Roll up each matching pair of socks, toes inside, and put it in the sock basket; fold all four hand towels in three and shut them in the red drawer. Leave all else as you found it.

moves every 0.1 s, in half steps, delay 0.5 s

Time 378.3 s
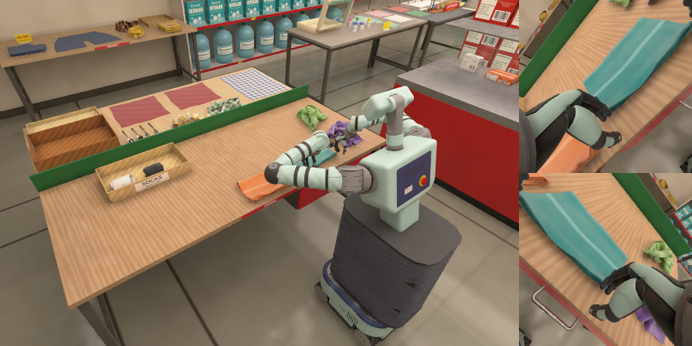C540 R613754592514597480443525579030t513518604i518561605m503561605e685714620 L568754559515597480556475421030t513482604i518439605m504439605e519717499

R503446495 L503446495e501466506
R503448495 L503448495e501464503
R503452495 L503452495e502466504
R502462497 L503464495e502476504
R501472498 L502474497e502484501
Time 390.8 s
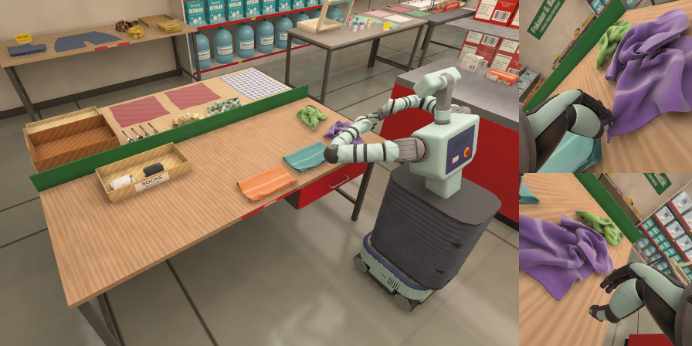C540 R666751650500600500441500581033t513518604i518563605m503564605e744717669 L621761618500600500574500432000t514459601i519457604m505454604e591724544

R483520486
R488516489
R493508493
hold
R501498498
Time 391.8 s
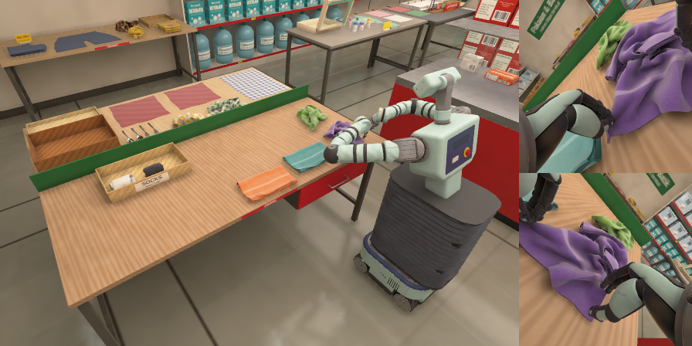C540 R654761642500600500442500581034t513516605i518563605m503563605e730723664 L621761618500600500574500432000t514459601i519457604m505454604e591724544

R500514500
R501508498
hold
hold
hold
hold
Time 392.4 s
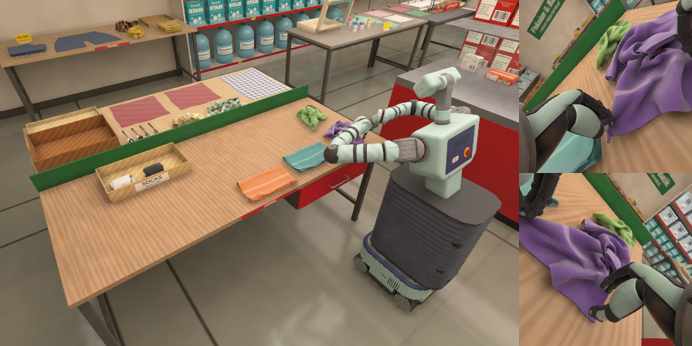C540 R654763643500600500442500581034t513516605i518563605m503563605e731725663 L621761618500600500574500432000t514459601i519457604m505454604e591724544

hold
R503502499
R503508499
R501512498
R501512498
R503508499
hold
R501502498i500500501m500500501
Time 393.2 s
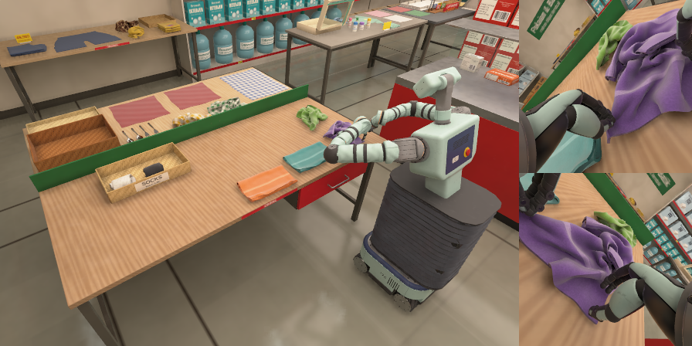C540 R654765643500600500441500581034t513516605i518563605m503563605e731727663 L621761618500600500574500432000t514459601i519457604m505454604e591724544

hold
R503502499
Rt500500499
hold
hold
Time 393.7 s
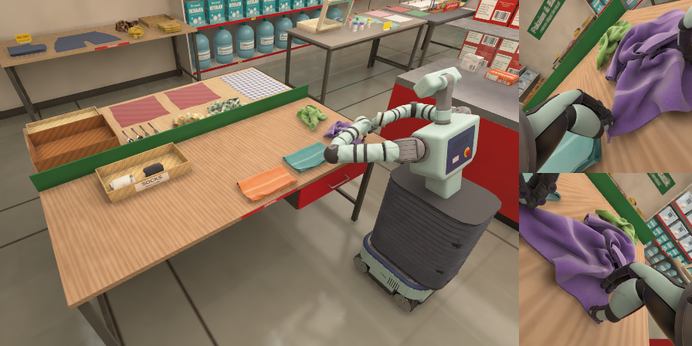C540 R654768643500600500442500581034t513516605i518563605m503563605e732728663 L621761618500600500574500432000t514459601i519457604m505454604e591724544

Rt500503500i500496500m500497500
Rt500504501i500494500m500495500
R503500499i500494500
Rt500504500i500493499m500495500
Rt500505500i500493500m500495500
Rt500506500i500494500m500495500
Ri500495500m500495500
Rt500505500i500493500m500495500
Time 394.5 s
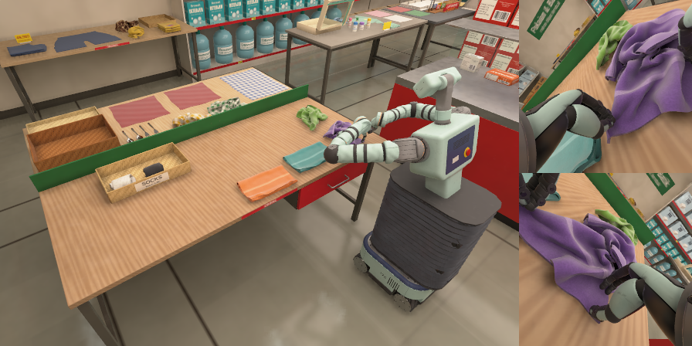C540 R653767643499600500442499581030t512518604i518560606m503560605e732728663 L621761618500600500574500432000t514459601i519457604m505454604e591724544

Rt500506499i500493499m500495500
R501502498t500506499i500493499m500495500
Rt500506500i500493499m500495500
Rm500495500
Rt500505500i500495499m500495500
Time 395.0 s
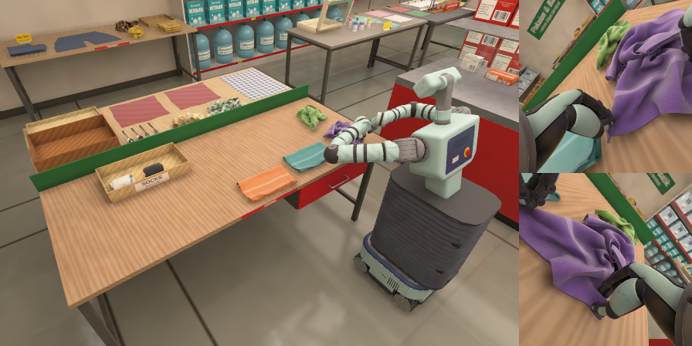C540 R654767643500600500442500581017t512523605i518552606m503553605e732728663 L621761618500600500574500432000t514459601i519457604m505454604e591724544

Rt500507500i500494499m500495500
Ri500498500m500495500
Rt500503499m500494500
R504502498t501511497i499494498m500497499
Rt502524491i498485494m501493496
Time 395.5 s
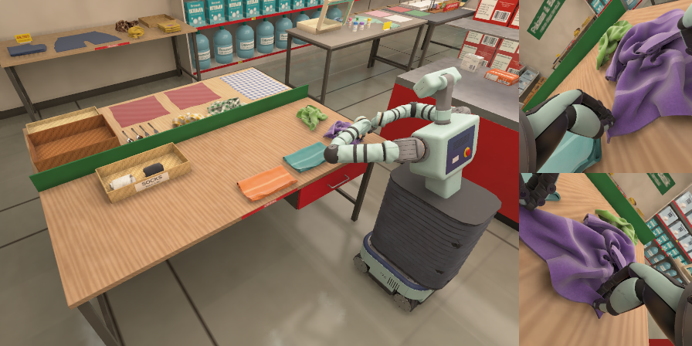C540 R653767643500600500442500581005t512528605i518545606m503546605e731728663 L621761618500600500574500432000t514459601i519457604m505454604e591724544

Rt504535484i497478489m501490493
R503500499t505538480i497476487m501488492
R501500498i495478488m500488493
R501502498
Ri496477487
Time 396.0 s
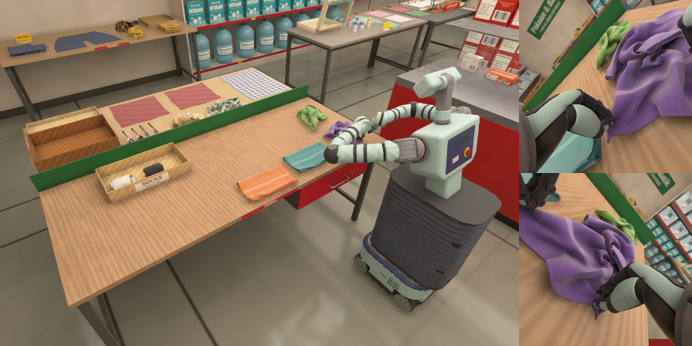C540 R653767643500600500442500581002t512529606i518544606m503542606e731728663 L621761618500600500574500432000t514459601i519457604m505454604e591724544

hold
hold
hold
hold
hold
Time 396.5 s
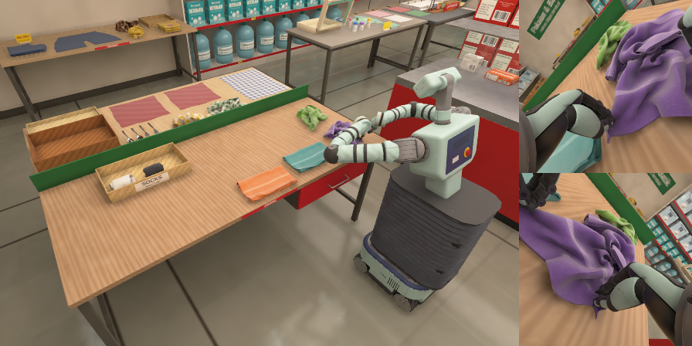C540 R653767643500600500441500581000t513531606i518543606m504542606e731728663 L621761618500600500574500432000t514459601i519457604m505454604e591724544

R503502499
hold
hold
R503504499
hold
R503502499
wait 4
R506492502 L503492499
R510480507 L503484502
R517464511 L507476504
R520450513 L509470504
R522444517 L509464504
R524438518 L507458507
R526438522 L508454510
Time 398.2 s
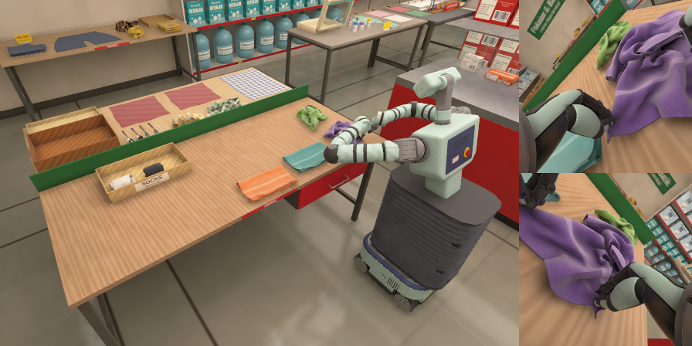C540 R654766643500600500441500581000t513531606i519543606m504542606e732728663 L621760618500600500574500432000t514459601i519457604m505454604e591724545

R526438525 L507450512
R524438528 L504446515
R523440530 L500442517
R522440532 L499440519
R518438531 L499438519e507472522
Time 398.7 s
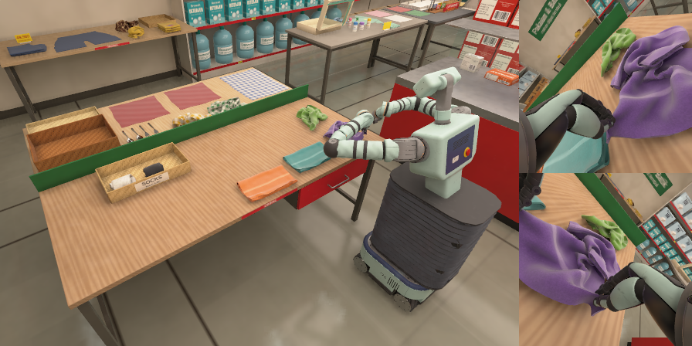C540 R659752648500600500441500581000t513531606i519543606m504542606e737719667 L622751620500600500574500433000t514459601i519457604m505454604e590718548

R510436524 L499438516e508472520
R505438518 L495438514e505468513
R500436514 L493434510e507470514
R497432512 L493432510e507468512
R495432511 L493434510
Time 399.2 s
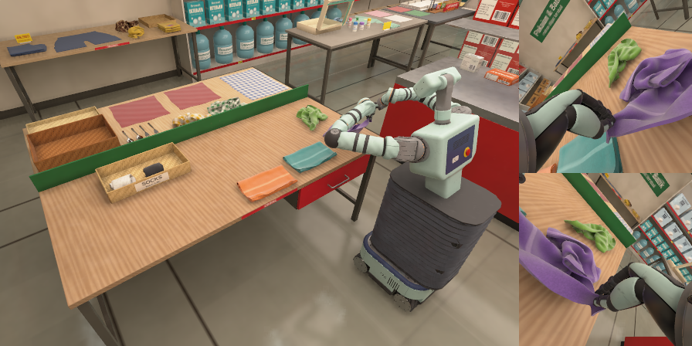C540 R665736657500600500441500581000t513531606i519543606m504542606e745708670 L622736625500600500574500433000t514459601i519457604m505454604e591708553

R496432509 L494432508
R497436508e485474494 L496436507
R496442507 L496442507
R497454505 L498454506
R498466503 L501464503
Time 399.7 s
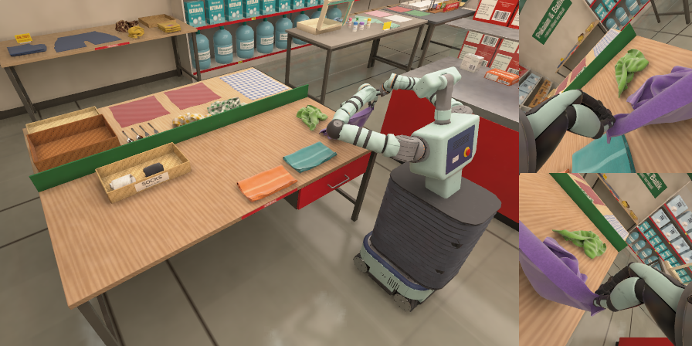C540 R665719662500600500442500581000t513531606i519543606m504542606e746697670 L620719629500600500574500432000t514459601i519457604m505454604e593698557

R500480500 L500480500
hold
L501496498
hold
hold
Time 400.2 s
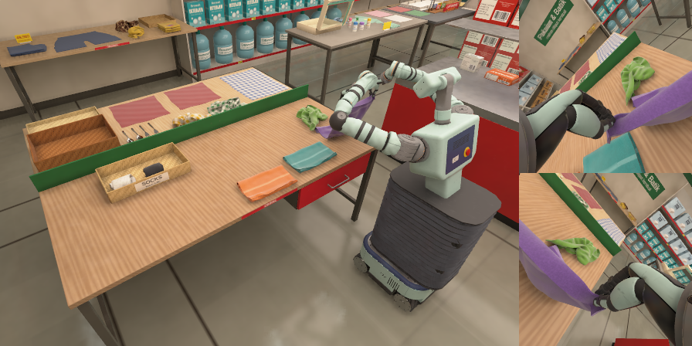C540 R664705664500600500441500581000t513531606i519543606m504542606e744688668 L619705632500600500574500432000t514459601i519457604m505454604e595687559

R501496498
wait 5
R501484498 L501486498
R501470498 L501472498
R501456498 L501456498e509486511
R502444501 L501444498
R500434500 L500434500
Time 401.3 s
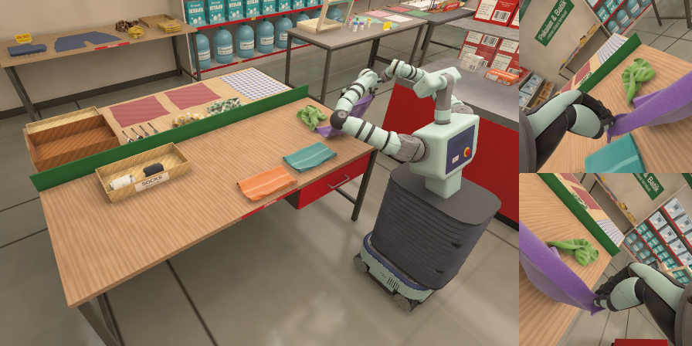C540 R664703664500600500441500581000t513531606i519543606m504542606e743687668 L619703632500600500574500432000t514459601i519457604m505454604e595686559

R500428500 L502430501
R500426500e481468485 L502428501
R502426501 L500428500
R500424500 L500426500
R500426500 L500428500
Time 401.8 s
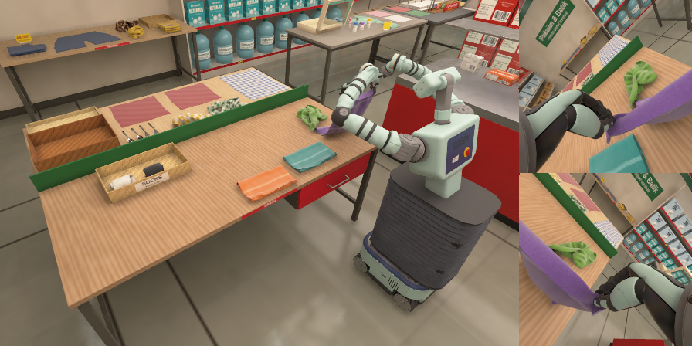C540 R664695665500600500441500581000t513531606i519543606m504542606e742681667 L618695632500600500574500432000t514459601i519457604m505454604e597681560

R500426500 L500428500e530452501
R501426498 L501426498e533452501
R501424498 L501426498e534458506
R500426500 L503428499e538460509
R502434501 L500434500e538466511
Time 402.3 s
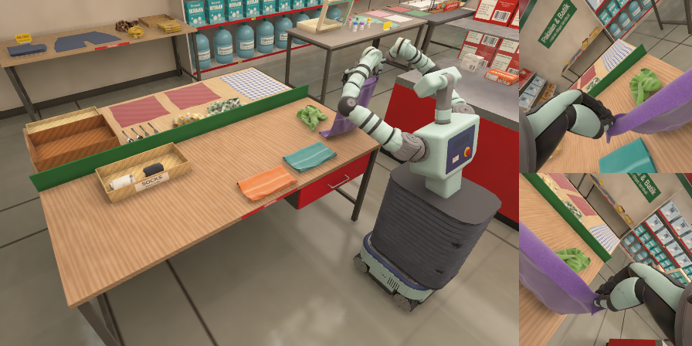C540 R663675666500600500441500581000t513531606i519543606m504542606e739670661 L618676633500600500574500432000t514459601i519457604m505454604e603669561

R503442499 L500442500e535476516
R501452498 L502454501
R501466498 L501466498
R501482498 L502482497
hold
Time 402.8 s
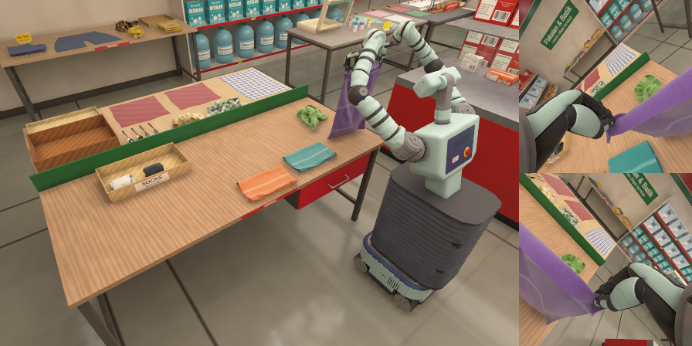C540 R663655666500600499441501581000t513531606i519543606m504542606e733658652 L617656633500600500574500432000t514459601i519457604m505454604e612655561

hold
hold
L502496497
hold
R505496496
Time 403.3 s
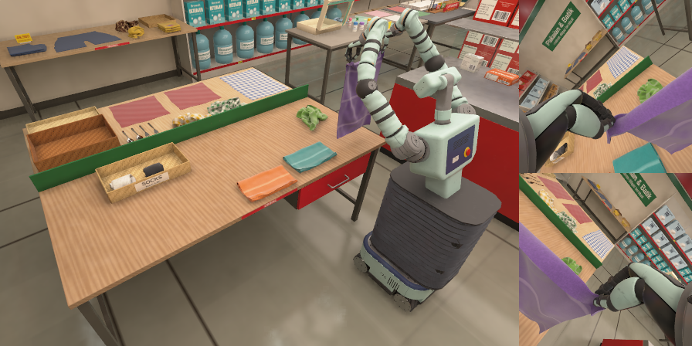C540 R662644667500600500441500581000t513531606i519543606m504542606e729652645 L617646634500600500574500432000t514459601i519457604m505454604e619650563

hold
hold
hold
R502496497
hold
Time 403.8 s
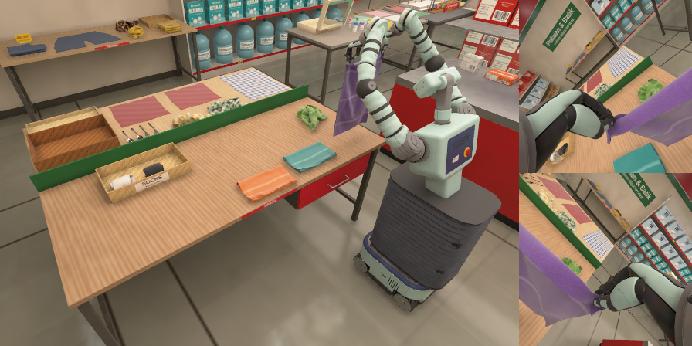C540 R662644667500600500441500581000t513531606i519543606m504542606e729652645 L617646634500600500574500432000t514459601i519457604m505454604e619650563

hold
hold
hold
hold
hold
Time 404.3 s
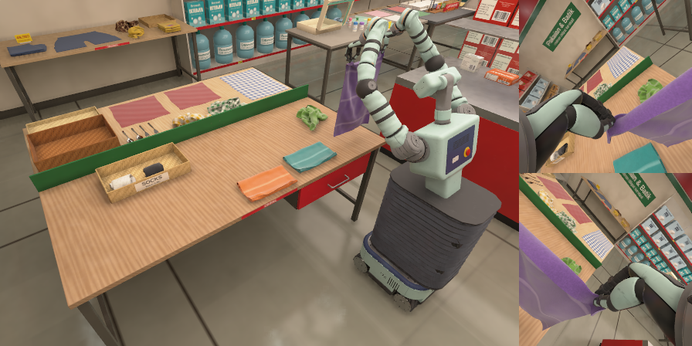C540 R663644667500600500442500581000t513531606i519543606m504542606e729652645 L617646634500600500574500432000t514459601i519457604m505454604e619650563

hold
hold
hold
hold
hold
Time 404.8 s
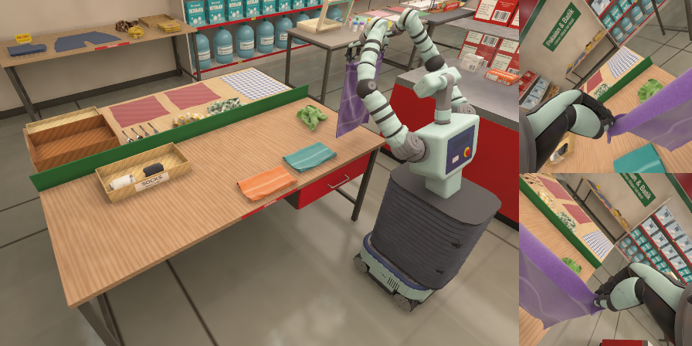C540 R663644667500600500441500581000t513531606i519543606m504542606e729652645 L617646634500600500574500432000t514459601i519457604m505454604e619650563

hold
hold
hold
hold
hold
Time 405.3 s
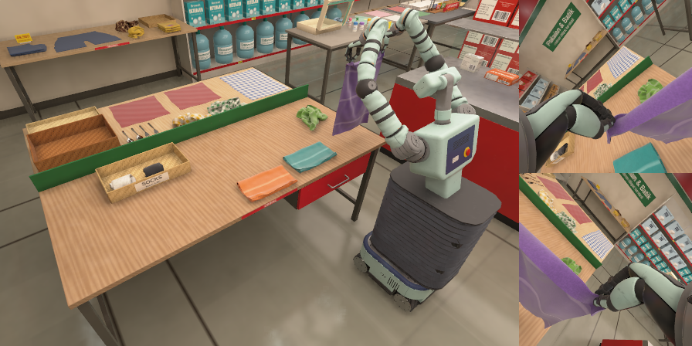C540 R663644667500600500442500581000t513531606i519543606m504542606e729652645 L617646634500600500574500432000t514459601i519457604m505454604e619650563

hold
hold
hold
hold
hold
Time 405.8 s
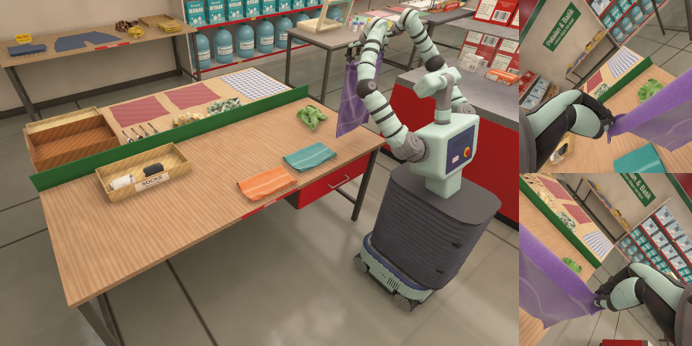C540 R663644667500600500442500581000t513531606i519543606m504542606e729652645 L617646634500600500574500432000t514459601i519457604m505454604e619650563

hold
hold
hold
hold
hold
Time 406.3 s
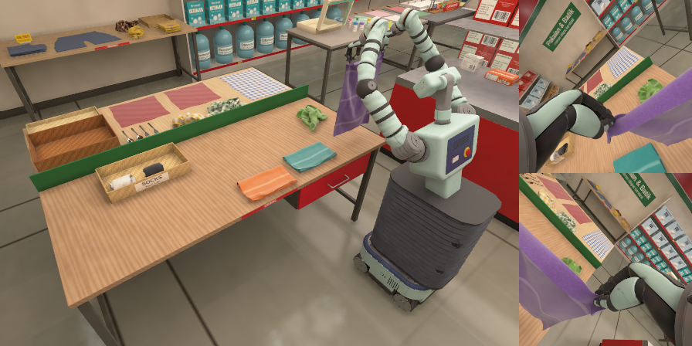C540 R663644667500600500442500581000t513531606i519543606m504542606e729652645 L617646634500600500574500432000t514459601i519457604m505454604e619650563

hold
hold
hold
hold
hold
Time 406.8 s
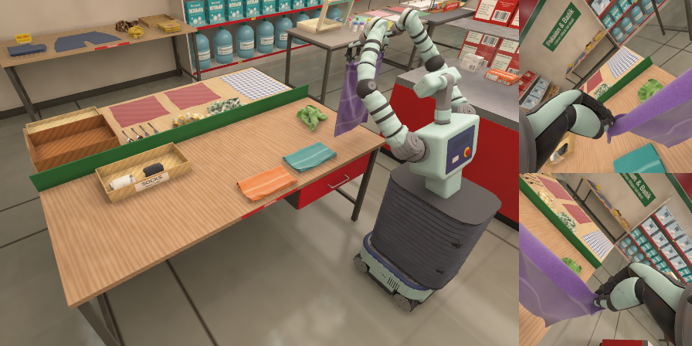C540 R663644667500600500442500581000t513531606i519543606m504542606e729652645 L617646634500600500574500432000t514459601i519457604m505454604e619650563

hold
hold
hold
hold
hold
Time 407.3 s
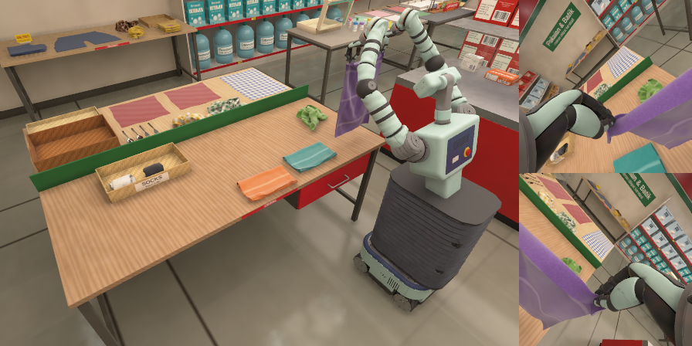C540 R663644667500600500442500581000t513531606i519543606m504542606e729652645 L617646634500600500574500432000t514459601i519457604m505454604e619650563

hold
hold
hold
hold
R498498503502500501500 L498496503502500501500
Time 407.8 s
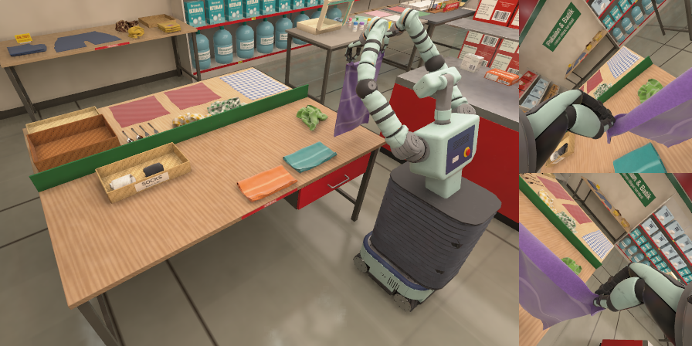C540 R663644667500600500442500581000t513531606i519543606m504542606e729652645 L617646634500600500574500432000t514459601i519457604m505454604e619650563

R493498510505500503500 L493496510504500505500
R489498517508500506500 L489496517507500507500
R487498523512500508500 L484496523509500508500
R482498526513500509500 L482496526509500511500m499510495
R480498530513500509500 L481498528511500512500
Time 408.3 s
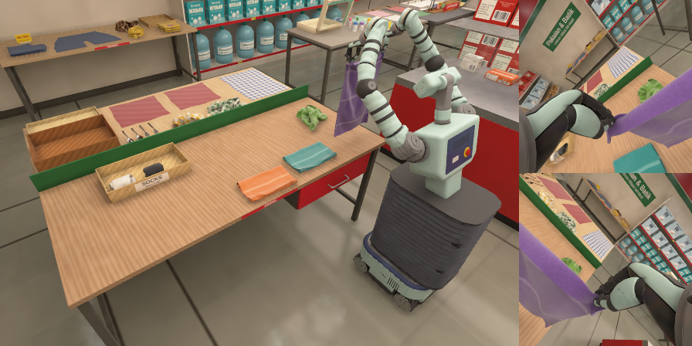C540 R663644667500600500442500581000t513531606i519543606m504542606e729652645 L617646634500600500574500432000t514459601i519457604m505454604e619650563

R480498530514500512500 L480498530513500513500
R479500531515500510500 L480496530513500513500i497516492
R479500531515500510500 L481498528513500513500
R480502530515500510500 L481498528513500513500
R478502529515500510500 L481498528513500513500
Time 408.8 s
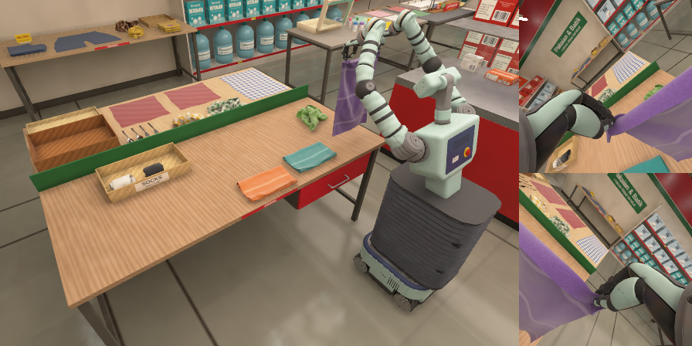C540 R658644673495600508442490581000t513531605i519543606m504542606e726655647 L613645640493600506573509433000t513459601i519457604m504454605e620653567

R478500529514500512500 L481498528513500513500
R478500533514500512500 L480498530511500512500m502510495
R476502535513500509500 L480500530512500511500
R474504538513500509500 L478502533512500511500
R473504540513500509500 L475502534509500511500
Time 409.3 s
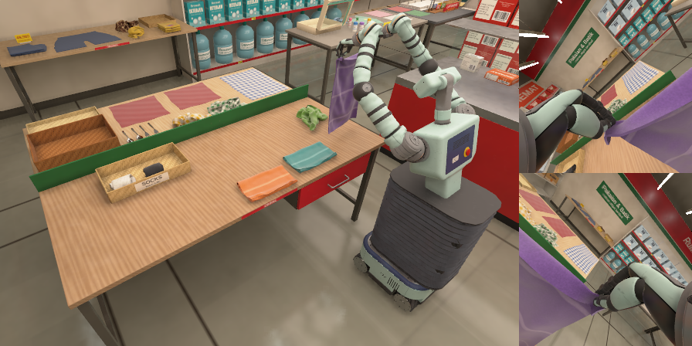C540 R651645682485597521443475578000t513532605i519543606m504542606e724659649 L606645649481597517571525434000t512458601i518460603m502455604e619657571

R474504538513500509500 L478504533509500511500
R478504533513500509500 L481508528512500511500
R484506523510500510500 L487508520512500511500
R490512510509500508500 L492512509509500508500
R500522500505500503500 L501520498
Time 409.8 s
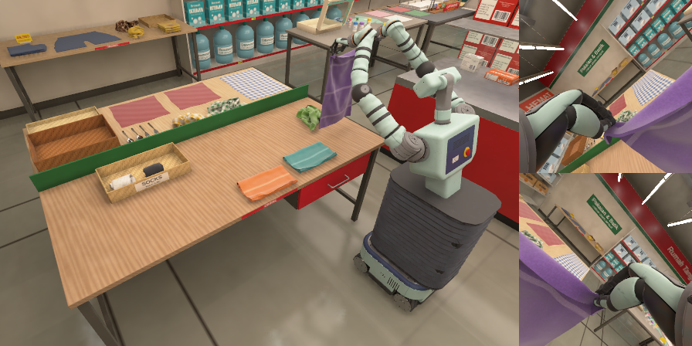C540 R643646693477592532446461574000t513532605i519543606m504542606e722663650 L599646659471592527568539438000t512458601i519460603m504454605e619660574

R508530491498500499500 L507532490498500499500
R514536483495500497500 L510536485496500495500
R516534480493500496500 L512534482493500493500
R517528475492500494500 L515528478491500492500
R521522473490500493500 L517522475491502492500
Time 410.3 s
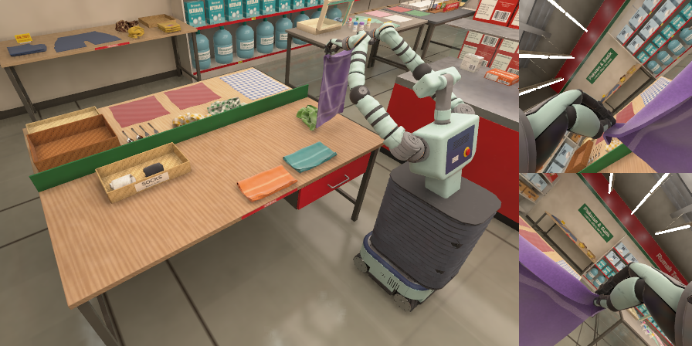C540 R637648702470586541450449570000t513532605i519543606m504542606e720666651 L594648666462586534564551442000t512458601i519460603m504454605e617664576

R523518470488500492500 L519516472491500492500
R522514467488500492500 L520514470492500490500
R525514466488500492500 L523514470492500490500
R526514465488500492500 L522514467491500492500
R526514465490500493500 L525514466490500490500
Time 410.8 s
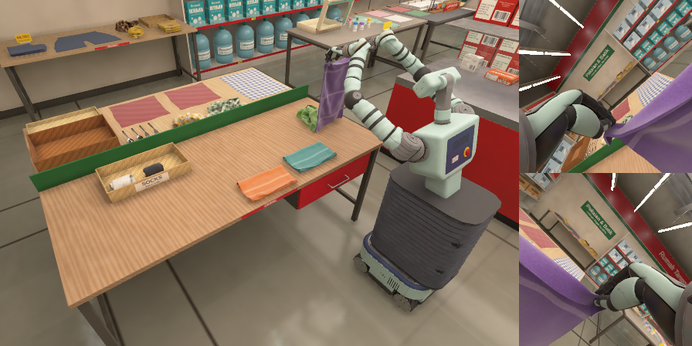C540 R640658698473589538448453572000t513532605i519543606m504542606e725673657 L596658663466589531566546440000t512458601i519460603m504454605e611669573

R526512462490500493500 L525514466490500490500
R525514464488500492500 L522514467491500492500
R525514466488500492500 L522514467492500490500
R522516467490500493500 L521516469492500490500
R523518470492500494500 L520518470493500493500
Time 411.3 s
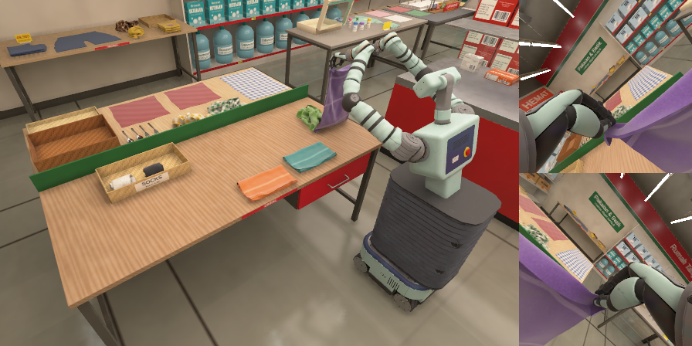C540 R646663689479593529445464576000t513532605i519543606m504542606e729674660 L602663655473593524569536437000t512458601i519460603m504454605e608670569

R523522470492500494500 L521520473493500493500
R523522470492500494500 L521520473493500493500
R520520470492500494500 L520520470493500493500
R520520470492500494500 L520522470493500493500
R520522470492500494500 L519522472494500494500
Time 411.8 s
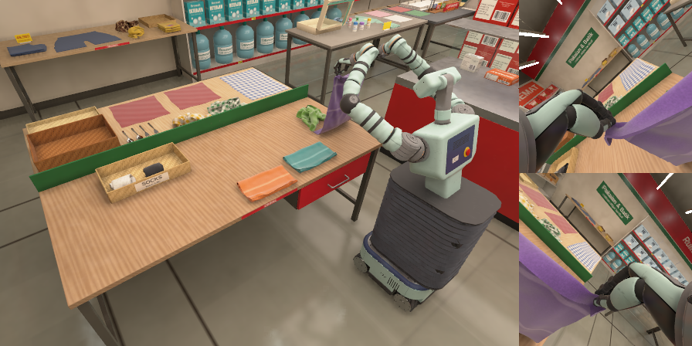C540 R653668680485597521444475579000t513532605i519543606m504542606e734674662 L608669646481597517571525435000t512458601i519460603m504454605e605669564

R522524471492500494500 L519522472494500494500
R520524470492498494500 L521524473493500493500
R519524472493500496500 L521526473493500493500
R521526473494500494500 L519524472494500494500
R521526473492500494500 L518524474494500494500
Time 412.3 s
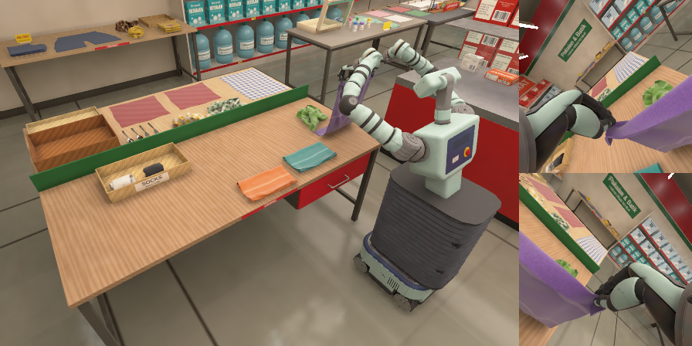C540 R659675672489598514443483580000t513532605i519543606m504542606e739674663 L613676639488599512573517433000t512458601i519460603m504454605e602668559

R519526472492500494500 L518526474493500493500
R518526474492500494500 L520528475492500494500
R517524475493500496500 L518526476493500496500
R515522478495500497500 L515522478496500495500
R513516485495500497500 L512516482496500495500
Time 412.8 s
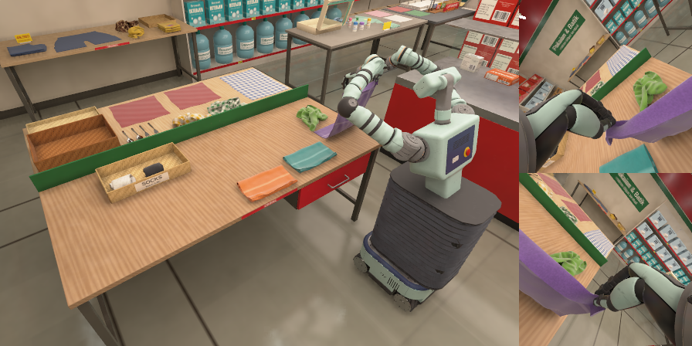C540 R664683664494600508442490581000t513532605i519543606m504542606e744674664 L619683632493600507573510433000t512458601i519460603m504454605e600668554

R510510490 L509510487
R506504492497500498500 L506504492498500499500
L502498497498500499500
hold
hold
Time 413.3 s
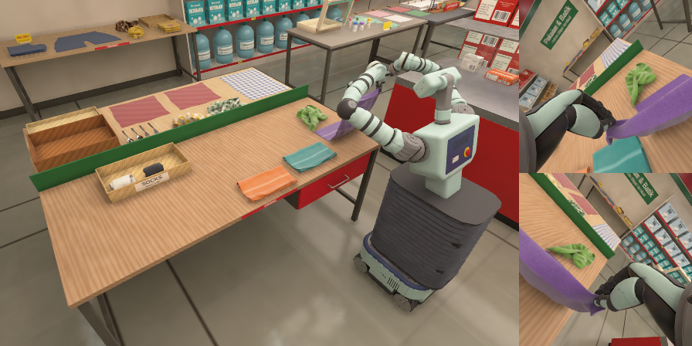C540 R669691658498600502442497581000t513532605i519543606m504542606e748674665 L623692625498600502574502432000t512458601i519460603m504454605e599668550

hold
hold
R501496498
R500496500
hold
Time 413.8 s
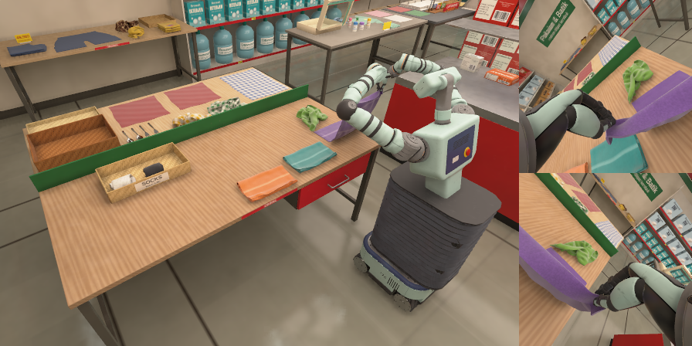C540 R670693656500600499442500581000t513532605i519543606m504542606e749674665 L624693624500600500574500432000t512458601i519460603m504454605e598668550

hold
hold
hold
R506502492 L507504493498500499500
R511510488498500499500 L511510488
